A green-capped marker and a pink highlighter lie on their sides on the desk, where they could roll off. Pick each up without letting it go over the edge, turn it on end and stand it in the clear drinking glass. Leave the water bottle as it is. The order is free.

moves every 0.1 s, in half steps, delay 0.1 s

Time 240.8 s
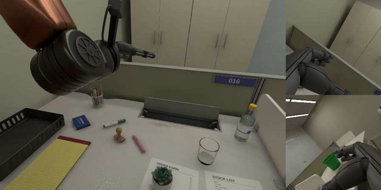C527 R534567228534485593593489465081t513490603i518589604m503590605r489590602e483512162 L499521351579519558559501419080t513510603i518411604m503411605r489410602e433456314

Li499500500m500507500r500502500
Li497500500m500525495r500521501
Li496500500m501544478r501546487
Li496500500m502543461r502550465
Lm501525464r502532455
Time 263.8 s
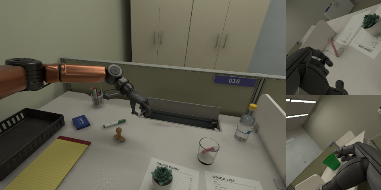C527 R534567228534485593593489465081t513490603i518589604m503590605r489590602e483513162 L498598389522597489415525547021t513484590i514437591m506463562r492466555e405545369

L414526542526528492500
L413532541524528493500
L413536541524526493500
L413540541526526492500
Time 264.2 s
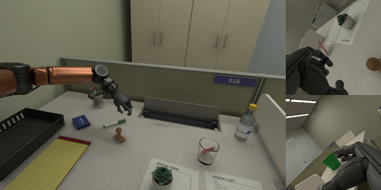C527 R534567228534485593593489465081t513490603i518589604m503590605r489590602e483513162 L479604399526596502428518567021t513484590i514437591m506463562r492466555e396548367

L414542540527526494500
L418544538527526494500
L422542533522524494500
L437534527518518495500e490522490
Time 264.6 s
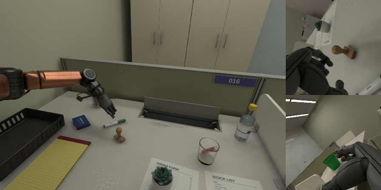C527 R534567228534485593593489465081t513490603i518589604m503590605r489590602e483513162 L460613407533593515443507582021t513484590i514437591m506463562r492466555e390551364

L458526519514512497500
L478514510
hold
L500500500500502500500
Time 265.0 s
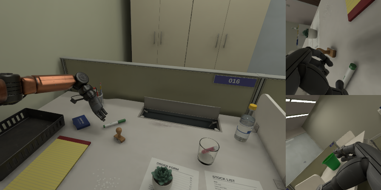C527 R534567228534485593593489465081t513490603i518589604m503590605r489590602e483513162 L450618412537591520452500588021t513484590i514437591m506463562r492466555e389555363

hold
L502498499500500500500
hold
hold
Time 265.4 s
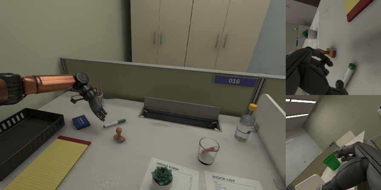C527 R534567228534485593593489465081t513490603i518589604m503590605r489590602e483513162 L450618412537591520452500588021t513484590i514437591m506463562r492466555e389555363

L512518498
L524536493
L528548493
L524552498t501495500i500505500
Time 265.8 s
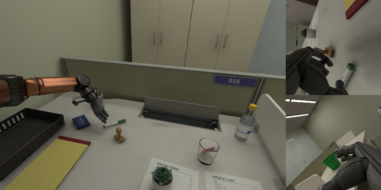C527 R534567228534485593593489465081t513490603i518589604m503590605r489590602e483513162 L453622411537591520452500588021t513484590i514437591m506463562r492466555e391557363

L518544499
L510530501i501505500
L503516501i500505500
Lt500499500
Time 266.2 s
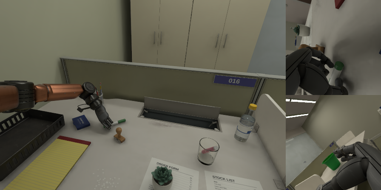C527 R534567228534485593593489465081t513490603i518589604m503590605r489590602e483513162 L457632411537591520452500588014t514480590i514442591m506463562r492466555e398561363

Lt500498501i500504501
Lt501497501i501504501
Lt501496500i500504501
Li500504501
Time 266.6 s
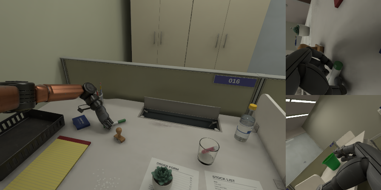C527 R534567228534485593593489465081t513490603i518589604m503590605r489590602e483513162 L457631411537591520452500588009t514477591i515447591m506463562r492466555e398562363

Lt501497500i501504501
Lt501497500i501504500
L498506501t500501500i500501500
Lt500497498i500504498m500500498r500500499
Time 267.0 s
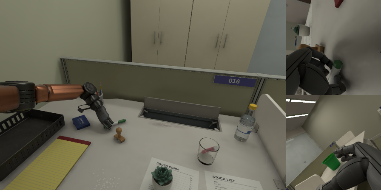C527 R534567228534485593593489465081t513490603i518589604m503590605r489590602e483513162 L457631411537591520452500588005t514474590i515450591m506463562r492466555e398562363

Lt501493497i501507497m500500497r500500497
L497502502t501492497i501508497
L498492501t501492497m500500497
L498480501t501491497i501508497r500500498
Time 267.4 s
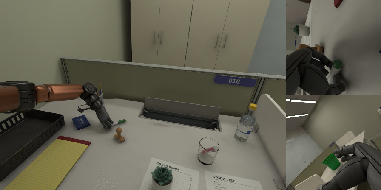C527 R534567228534485593593489465081t513490603i518589604m503590605r489590602e483513162 L457632411537591520452500588004t514473589i515451591m506463560r492466553e398562363

L498462501t501492497i501507497m500500497r500500498
L499452498t501496499i501505499r500500498
L500454500t501497499i501504499m500500497r500500498e480482502
L500462500i501504498r500500498
